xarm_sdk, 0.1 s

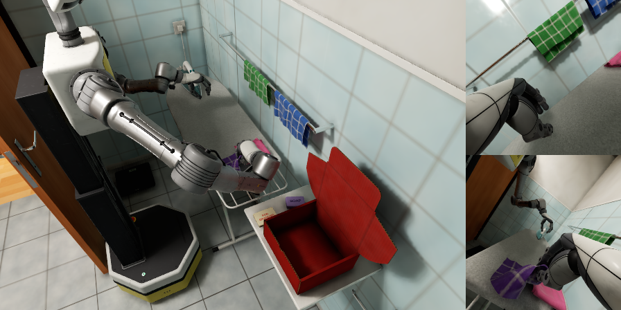R 510 -279 133, 1 47 -88, 1 88 47, 0, tips 18 44 133, 25 58 135, 6 60 134, -11 55 132. L 517 215 157, 34 -4 -94, -93 13 -34, 29, tips 15 -28 134, 25 -73 135, 7 -73 135, -11 -74 131. Base. Camera 184 -1079 999, 24 67 -70, 92 -39 -6
right.set_servo_cartesian([510.1, -279.0, 132.7, 152.1, 0.2, 179.3])
right.set_gripper_position(0)
right.move_thumb(17.5, 43.8, 133.0)
right.move_index(25.1, 58.2, 135.0)
right.move_middle(6.3, 59.7, 134.3)
right.move_ring(-11.2, 55.1, 131.7)
left.set_servo_cartesian([516.7, 215.1, 156.7, -160.2, 0.5, -97.9])
left.set_gripper_position(236)
left.move_thumb(14.8, -28.2, 134.5)
left.move_index(24.6, -73.0, 135.4)
left.move_middle(6.8, -73.3, 135.4)
left.move_ring(-11.5, -73.5, 131.4)
base.move(0.0, 0.0, 0.0)

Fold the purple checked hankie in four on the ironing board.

right.move_thumb(19.1, 60.3, 126.3)
right.move_index(22.9, 47.6, 130.7)
right.move_middle(6.6, 55.2, 132.2)
right.move_ring(-11.2, 55.5, 131.7)
left.set_servo_cartesian([505.6, 166.8, 152.9, -162.3, 0.0, -104.4])
left.set_gripper_position(243)
left.move_thumb(14.9, -27.8, 134.5)
left.move_index(24.6, -73.1, 135.4)
left.move_middle(6.8, -73.9, 135.4)
left.move_ring(-11.5, -74.3, 131.4)
